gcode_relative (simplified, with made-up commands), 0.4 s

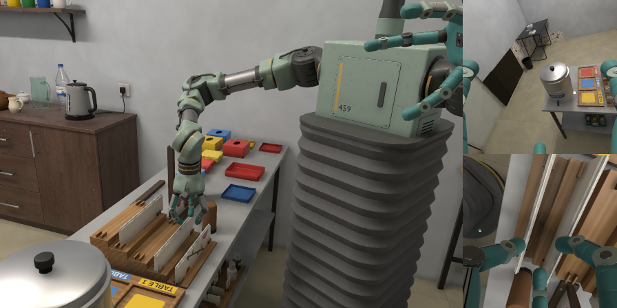R 407 -321 147, -1 1 -100, 30 -95 -1, 40, tips 0 -27 146, 25 14 147, -24 14 146. L 422 211 656, 74 -61 -29, -59 -79 15, 142, tips 0 82 147, 71 -41 147, -71 -41 147. Base. Camera 957 450 694, -64 -69 -34, -75 66 4

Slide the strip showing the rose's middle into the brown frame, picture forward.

T1 G91 G1 X0.9 Y10.6 Z-21.4 A-0.2 B-0.4 C6.8 S39.5
